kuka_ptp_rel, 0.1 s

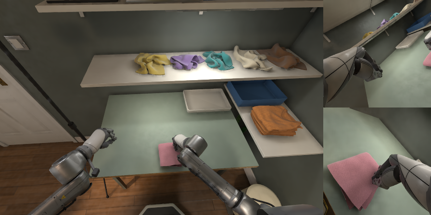R joints 1 19 -40 104 5 -60 19, 472 -120 828, -7 -2 -100, 90 43 -7, 0, tips 18 45 134, 25 54 135, 7 52 134, -11 51 131. L joints -12 44 -35 124 -14 -26 45, 472 215 1002, 45 -21 -87, -79 36 -50, 0, tips 17 -43 135, 24 -53 135, 7 -53 135, -12 -55 131. Torso joints 928. Base. Camera 129 -3 1623, 65 -4 -76, -6 -100 0

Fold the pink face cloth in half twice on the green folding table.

R: PTP_REL {A1 -0.06, A2 -0.19, A3 -0.12, A4 0.20, A5 -0.28, A6 -0.27, A7 0.12}
R: GRIP(0.5)
L: GRIP(0.4)
L: SET_thumb({thumb_x 0.0, thumb_y 1.0, thumb_z 1.1})
L: SET_index({index_x 0.0, index_y -1.0, index_z 0.0})
